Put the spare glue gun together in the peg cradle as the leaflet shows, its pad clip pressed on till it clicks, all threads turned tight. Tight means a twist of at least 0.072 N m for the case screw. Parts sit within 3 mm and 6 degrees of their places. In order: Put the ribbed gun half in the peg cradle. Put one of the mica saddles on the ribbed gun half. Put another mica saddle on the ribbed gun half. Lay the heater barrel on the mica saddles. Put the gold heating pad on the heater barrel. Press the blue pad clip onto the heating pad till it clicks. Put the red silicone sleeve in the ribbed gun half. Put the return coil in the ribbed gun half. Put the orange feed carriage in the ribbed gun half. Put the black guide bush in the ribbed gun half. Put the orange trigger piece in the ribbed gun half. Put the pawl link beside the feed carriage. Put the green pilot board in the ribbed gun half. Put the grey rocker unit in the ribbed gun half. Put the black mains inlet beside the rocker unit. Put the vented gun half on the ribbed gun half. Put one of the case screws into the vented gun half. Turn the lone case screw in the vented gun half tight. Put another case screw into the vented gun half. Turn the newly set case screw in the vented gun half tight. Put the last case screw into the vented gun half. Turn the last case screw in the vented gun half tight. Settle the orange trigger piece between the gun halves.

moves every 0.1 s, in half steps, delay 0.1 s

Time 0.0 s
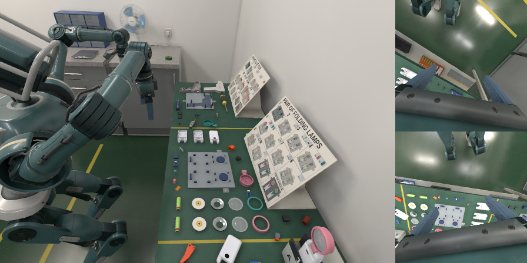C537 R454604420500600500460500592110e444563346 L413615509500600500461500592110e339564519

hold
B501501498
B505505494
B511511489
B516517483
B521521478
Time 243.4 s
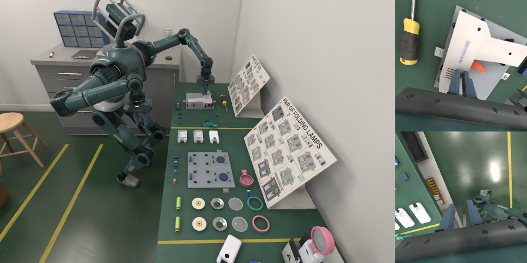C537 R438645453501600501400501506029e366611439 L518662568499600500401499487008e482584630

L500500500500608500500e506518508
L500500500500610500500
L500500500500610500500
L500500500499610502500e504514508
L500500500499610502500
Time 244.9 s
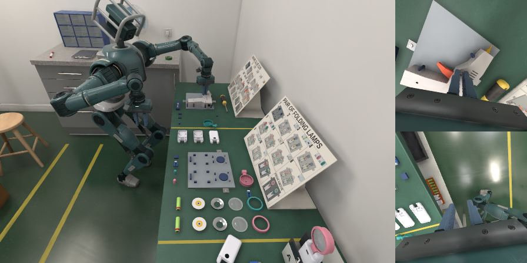C537 R438645453501600501400501506029e366611439 L518662568499600500597501524008e486596635

L500498500500612500500
L500498500500610500500e502508501
L500500500500610500500
L500500500500612500500e500506503
L500498500499612502500
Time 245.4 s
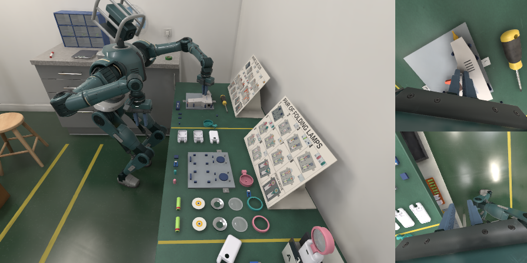C537 R438645453501600501400501506029e366611439 L518662568500600500571500429008e486599635

L500498500500612500500
L500500500500610500500e500508503
L498500499500612500500
L500498500500612500500e501504498
L500498500500610500500
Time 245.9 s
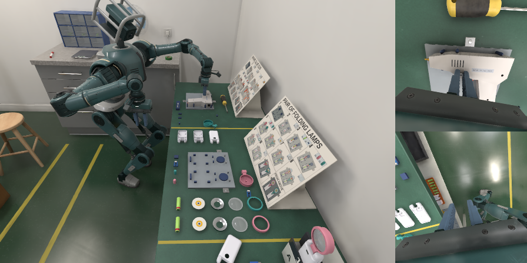C537 R438645453501600501400501506029e366611439 L518662568500600500474500403008e487602636

L500500500500604500500
L500500500499566502500e501502498
hold
L500498500500504500500
hold
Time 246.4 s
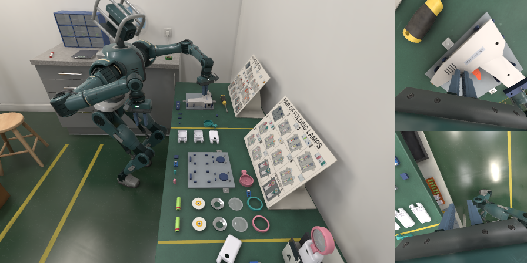C537 R438645453501600501400501506029e366611439 L518662568499600500418499443008e487602636

L500500500500500500510
L500500500500500500507
hold
hold
L500500500500496500500
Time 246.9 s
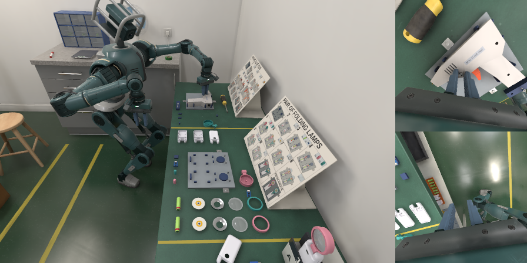C537 R438645453501600501400501506029e366611439 L518662568499600500417499444015e487602636

L500500500500462500500
L500500500500418500500
L500500500500394500500e500492497
L500500500500390500500
L500500500500388500500e498488499
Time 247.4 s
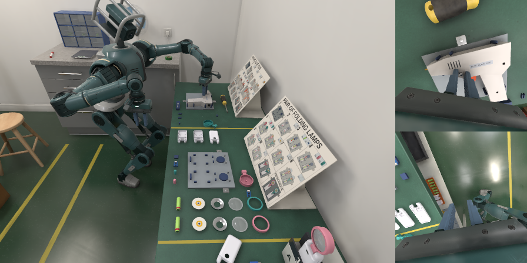C537 R438645453501600501400501506029e366611439 L518662568499600500465500406015e487602636

L499500502500388500500
L500498500500390500500
L500500500500390500500e498490499
L500500500500390500500
L500500500500390500500
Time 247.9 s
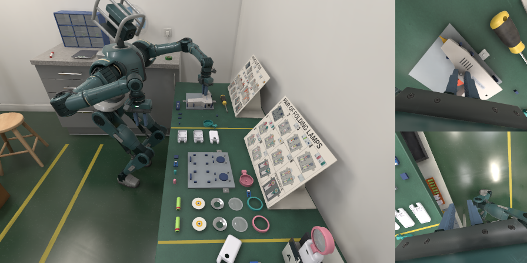C537 R438645453501600501400501506029e366611439 L518662568500600500563500422015e486599636

L500500500500388500500e498488496
L500500500502388501500
L498500499500390500500
L500500500500388500500e497486497
L502500501500388500500
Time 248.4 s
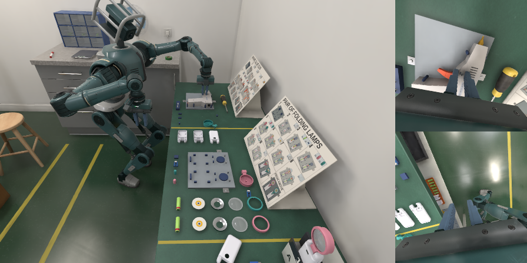C537 R438645453501600501400501506029e366611439 L518662568500600500599500515015e486597635

L500500500500390500500
L500500500500390500500e497486497
L500498500500388500500
L500500500500388500500e497484495
L500502500499390502500
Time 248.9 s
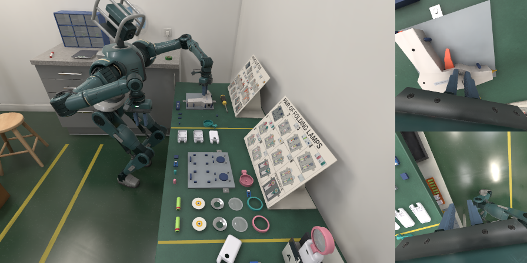C537 R438645453501600501400501506029e366611439 L518662568500600500537500593015e485593634

L500500500500388500500e495482493
L500500500500388500500
L500498500500390500500
L500500500500390500500e495484493
L500500500500388500500
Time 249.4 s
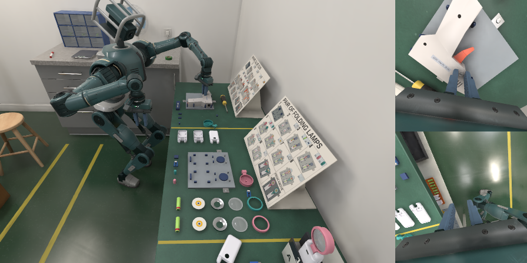C537 R438645453501600501400501506029e366611439 L518662568499600500439500579015e484590633

L500500500500392500500
L500500500500426500500
L500500500500470500500
Le497492497
L500500500500500500485
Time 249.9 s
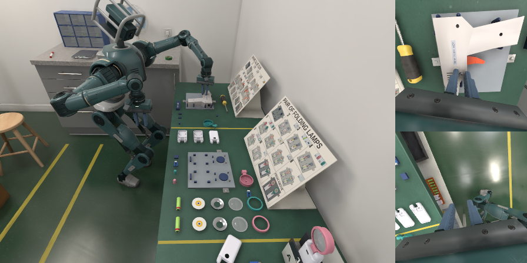C537 R438645453501600501400501506029e366611439 L518662568499600500403499526015e483587631

hold
hold
hold
L500500500500504500500
L500500500500538500500
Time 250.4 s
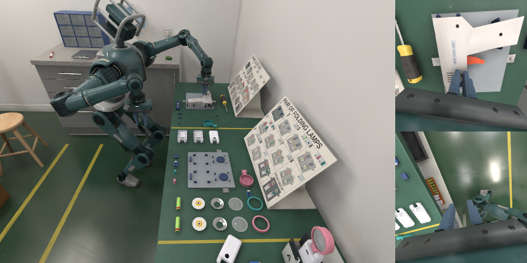C537 R438645453501600501400501506029e366611439 L518662568499600500403499526008e483586631

L500500500500582500500
L500500500500606500500e505516509
L500500500500610500500
L500500500500610500500e503514505
L500500500500610500500
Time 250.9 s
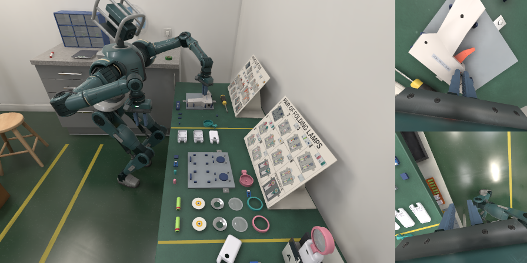C537 R438645453501600501400501506029e366611439 L518662568500600500453500588008e484589633

L500500500500610500500e503514505
L500500500500612500500
L500500500500610500500e504512501
L500500500500610500500
L500500500500610500500
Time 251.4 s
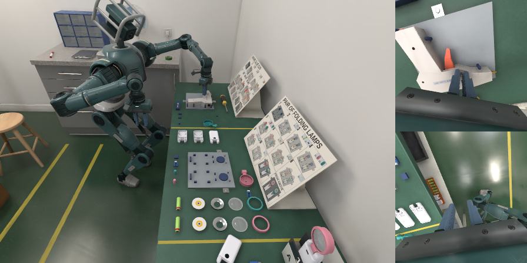C537 R438645453501600501400501506029e366611439 L518662568500600500552500585008e485593634

L500500500500612500500e502510504
L500500500500612500500
L500500500500612500500
L500500500500610500500e503510500
L500500500500610500500
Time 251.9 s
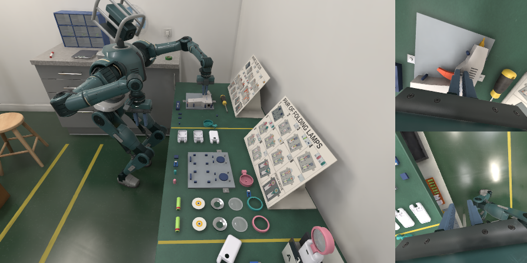C537 R438645453501600501400501506029e366611439 L518662568500600499600500498008e486597635

L500500500500612500500e503506497
L500500500500612500500
L500500500500610500500
L500500500500612500500e502510501
L500500500500612500500
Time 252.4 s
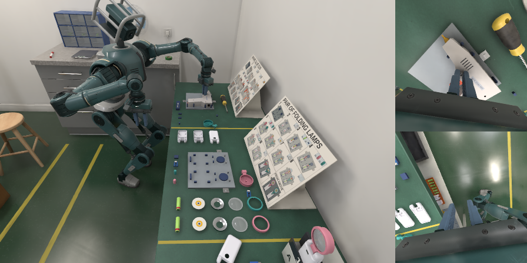C537 R438645453501600501400501506029e366611439 L518662568499600500549500413008e486600636

L498500499500612500500e500502500
L500500500500612500500
L500500500500612500500
L500500500500612500500e500508503
L500500500500608500500
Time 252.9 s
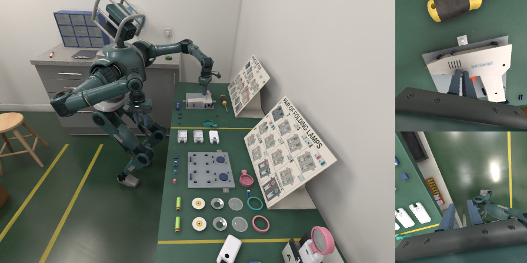C537 R438645453501600501400501506029e366611439 L518662568499600500449500414008e487602636

L500500500500574500500
L500500500499530502500
hold
hold
L500500500500500500510
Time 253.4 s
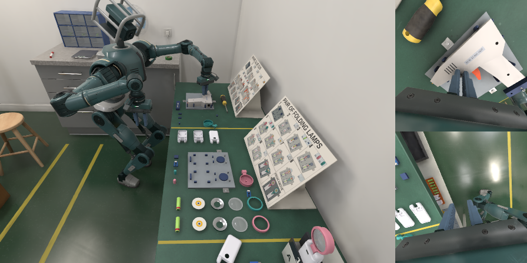C537 R438645453501600501400501506029e366611439 L518662568499600500418499443008e487603636

L500500500500500500508
hold
hold
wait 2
L500490500500498500500
L497480497500492500504
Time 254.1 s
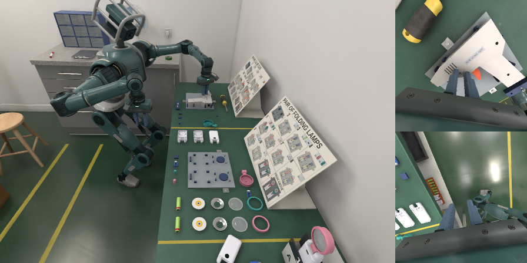C537 R438645453501600501400501506029e366611439 L518661568499600500418499443016e487603636

L484478492500476500500e496480502
L467484483500456500500
L453492475500432500500
L444498470500414500500
L440500469500410500500e499482486
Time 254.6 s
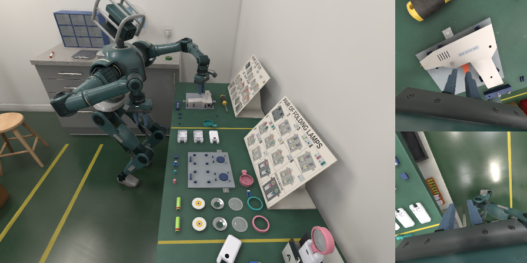C537 R438645453501600501400501506029e366611439 L510657564499600500447499415020e486599635

L439500468500408500500e497478485
L439500468500406500500e498482477
L437500466500406500500e498484475
L439500468500406500500e497480472
L439500468500408500500e496478471
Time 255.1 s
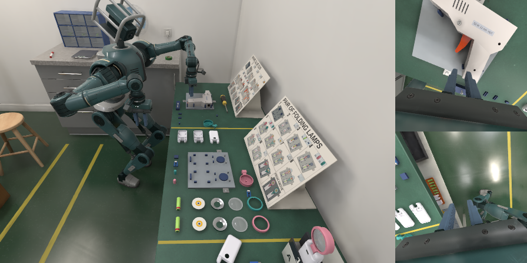C537 R438645453501600501400501506029e366612439 L494657555500600500530500405020e486595630

L439500468499406502500e494478466
L439500468499406502500e492478465
L446504471500416500500e492480465
L452506473500426500500
L467506483499450502500
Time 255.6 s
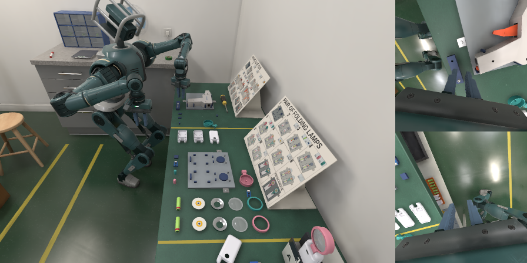C537 R438645453501600501400501506029e366611439 L478658547500600500591500458020e484589621

L484506492499474502500
L494504498
hold
L500500500500500500500
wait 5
L500504500
L500510500
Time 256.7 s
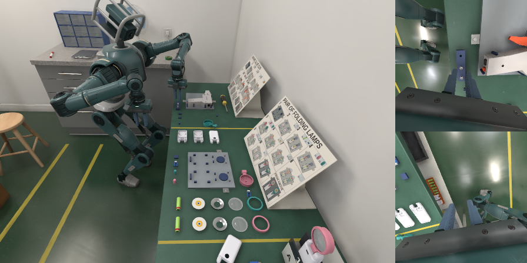C537 R438645453501600501400501506029e366611439 L474659545500600500597500475020e484588618

L500524500
L500536500
L498534499
L498526499
L500514500
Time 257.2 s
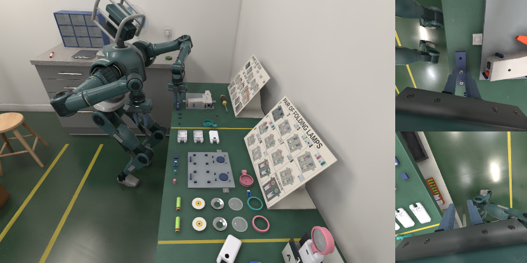C537 R438645453501600501400501506029e366611439 L474665545500600500597500475020e485591617

hold
hold
L500500500500500500493
hold
L500500500500500500494
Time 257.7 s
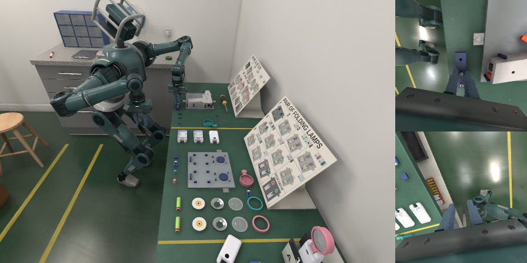C537 R438645453501600501400501506029e366611439 L474667545500600500597500475012e485592617

L500500500500500500495
L500500500500500500497
hold
L500500500500500500497
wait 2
L500488500e497490500
L500474500500498500500e494480501
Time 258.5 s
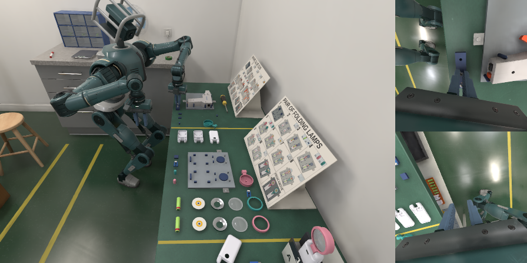C537 R438645453501600501400501506029e366611439 L474667545500600500597500475008e485592617

L503454500500494500500
L508440499500484500500
L518446500500462500500
L526464500502440501500e492476504
L534482500502422501500e492480501
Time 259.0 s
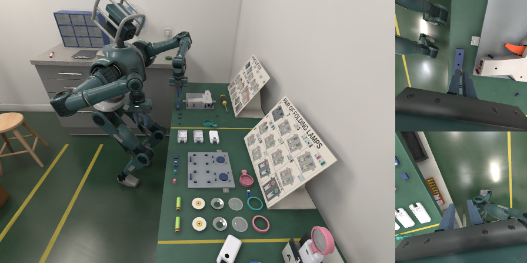C537 R438645453501600501400501506029e366611439 L477655545500600500600500496008e483586618

L540494499500412500500e493484499
L540500499498408499500e494488498
L540500499500408500500e495490496
L541500500500408500500e495490493
L543500499500408500500e495490493
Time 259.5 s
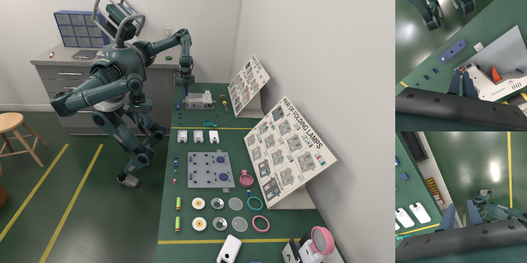C537 R438645453501600501400501506029e366611439 L488653544499600500570500571008e481582618

L540500499500408500500e495492491
L540500499498408499500e495492491
L541500500498406499500e496492489
L541500500500408500500e496494486
L540500499500408500500e496496483
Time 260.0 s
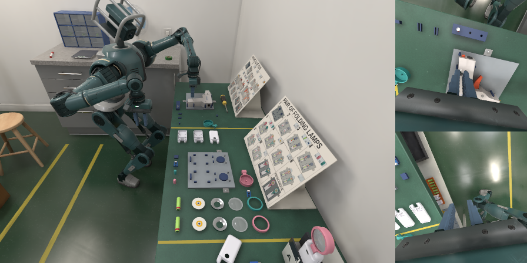C537 R438645453501600501400501506029e366611439 L499653544500600500490500600008e480580615

L540500499500408500500e494496482
L541498500500408500500
L541500500500408500500
L540500499498408499500
L540500499500408497500e504514485
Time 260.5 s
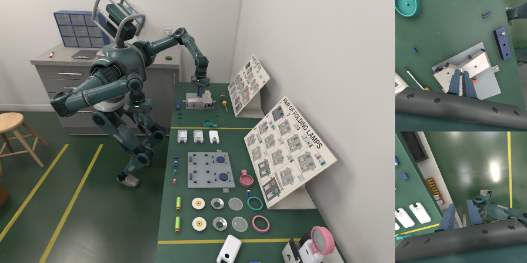C537 R438645453501600501400501506029e366611439 L510653544499600500418499557008e479580610

L538502501500412500500e504516485
L534504500500418500500e501510480
L525504498500440500500e498506483
L516506500500464500500
L507504501500482500500
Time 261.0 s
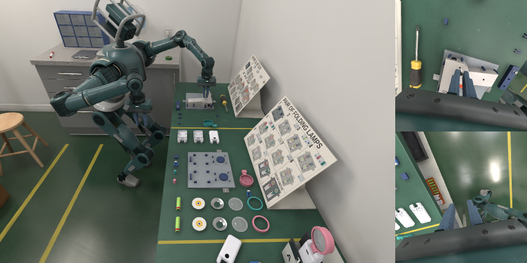C537 R438645453501600501400501506029e366611439 L518654544499600500400499490008e479582606

hold
hold
L500500500
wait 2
L500502500
L500504500
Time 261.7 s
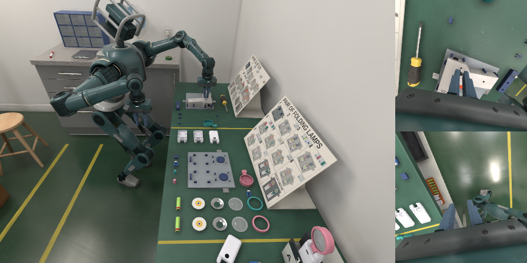C537 R438645453501600501400501506029e366611439 L519654544499600500401499485008e479583606

L500510500
L500516500
L500516500
L500512500
hold
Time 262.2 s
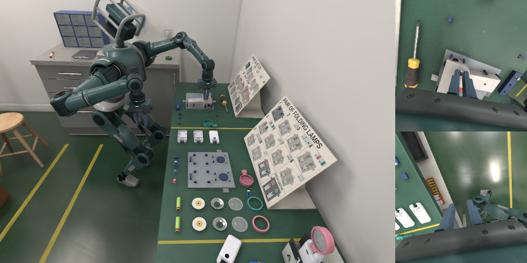C537 R438645453501600501400501506029e366611439 L519657544499600500401499485008e480584605

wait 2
L500500500
L500504500
L500510500
L500516500
L500516500
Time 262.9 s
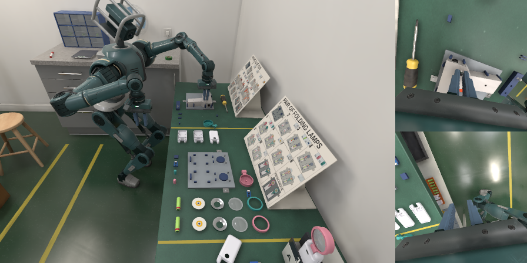C537 R438645453501600501400501506029e366611439 L519659544499600500401499485008e480585605

L500512500
L500508500
hold
hold
L500504500500544500500
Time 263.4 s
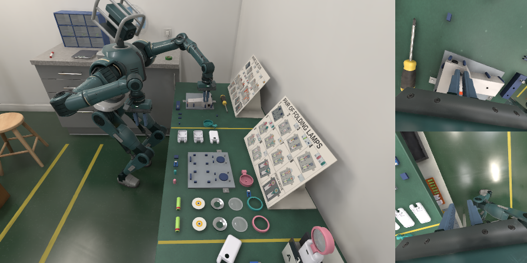C537 R438645453501600501400501506029e366611439 L519661544500600500401500485008e481586605

L500504500500590500500e505510507
L500504500500608500500
L500504500500610500500
L500504500500610500500e506514508
L500504500500608500500
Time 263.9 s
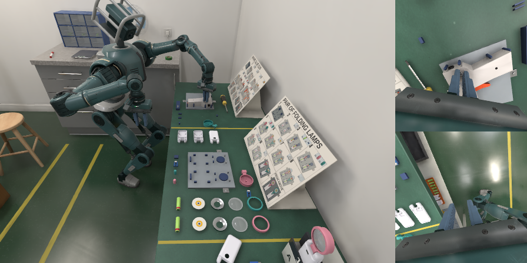C537 R438645453501600501400501506029e366611439 L519661544500600500422500563008e482589607

L500504500502610501500
L499504502502610501500e505514504
L499504502500608500500
L499504502500610500500
L499504502502610501500e505514504
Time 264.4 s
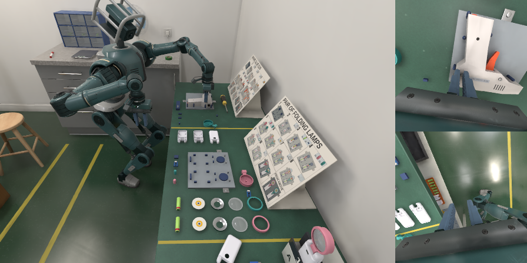C537 R438645453501600501400501506029e366611439 L519661544500600500512500599008e483593609

L499504502502610501500
L500504500500610500500e503510503
L500504500500610500500
L500504500502610501500
L499504502502610501500e503512503
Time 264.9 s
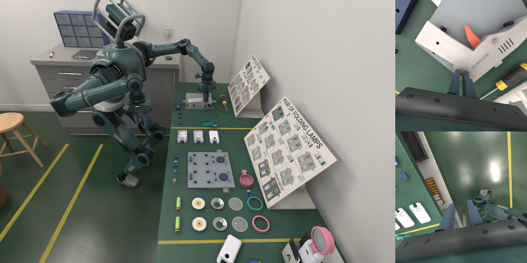C537 R438645453501600501400501506029e366612439 L519661544500600500591500541008e484596610

L500502500500610500500
L500502500500610500500
L500502500500608500500e502508504
L500502500500608500500
L500502500500610500500
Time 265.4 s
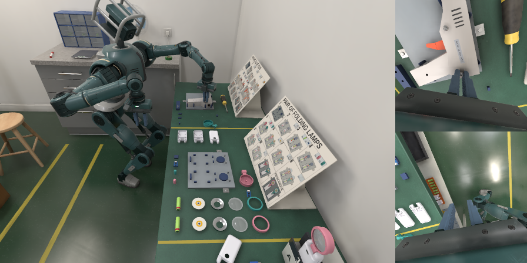C537 R438645453501600501400501506029e366611439 L519661544500600500583500444008e485599611

L500502500500608500500e502506501
L500502500500608500500
L500502500500608500500
L500502500500608500500e502506501
L500502500500608500500
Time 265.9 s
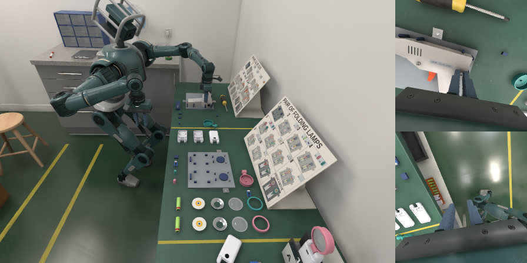C537 R438645453501600501400501506029e366611439 L519661544500600500496500400008e486601611

L500502500500610500500
L500502500500600500500e500506503
L500502500500562500500
L500502500500524500500
hold
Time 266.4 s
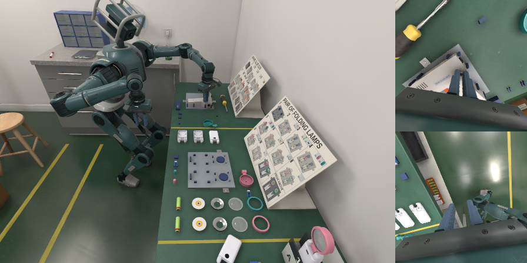C537 R438645453501600501400501506029e366611439 L519661544500600500426500432008e486602611

hold
L500502500500498500507
hold
hold
hold
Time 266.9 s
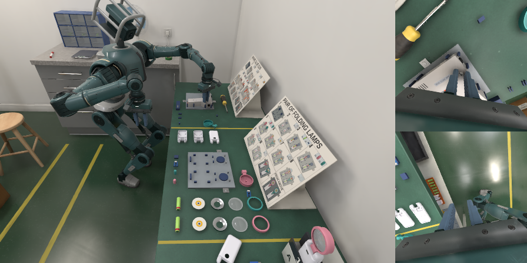C537 R438645453501600501400501506029e366611439 L519662544500600500426500433015e486603611

L500500500500492500500
L500500500500454500500
L500500500500414500500e498492499
L500500500500394500500
L500498500500392500500
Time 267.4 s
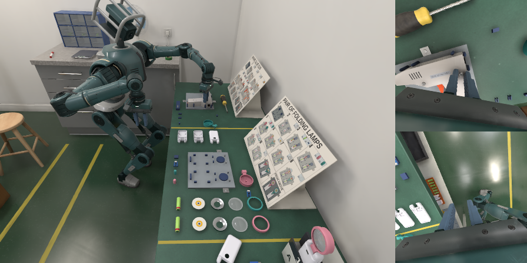C537 R438645453501600501400501506029e366611439 L519662544500600500461500408015e486602611

L500500500500392500500e498492499
L500500500500392500500
L498500499500390500500e498490496
L500502500500392500500
L500500500500392500500e498490496
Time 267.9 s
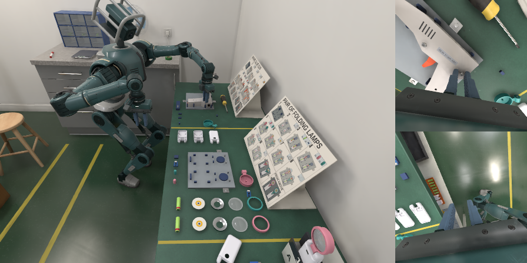C537 R438645453501600501400501506029e366611439 L519662544500600500558500419015e486600611

L500500500500390500500
L500500500500390500500
L500500500500392500500e497488497
L500500500500392500500
L500498500500390500500
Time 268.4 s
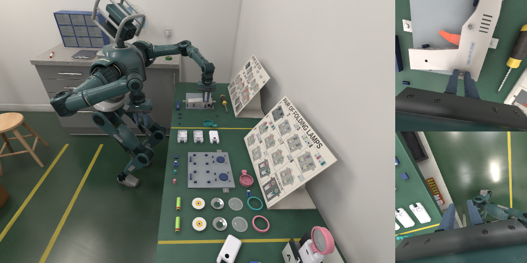C537 R438645453501600501400501506029e366611439 L519662544500600500600500507015e485598610

L502500501500392500500e497488495
L500500500500392500500
L500500500500392500500
L500500500500390500500e495486496
L500500500500390500500
